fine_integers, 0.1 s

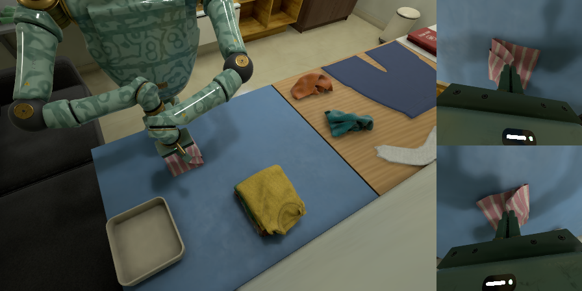R 321 -9 85, 19 25 -95, -14 96 22, 2. L 413 3 85, -14 18 -97, 6 -98 -19, 2. Base. Camera 837 -35 746, -52 22 -83, 36 93 2
32085,-927,8502,-1720,29078,3530,229,41302,297,8477,-29434,-1094,1926,229,0,0,0

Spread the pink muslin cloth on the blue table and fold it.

32269,-2518,6907,-1771,29036,4119,396,41486,-1268,6834,-29077,-1125,1968,368,-10,-11,-2
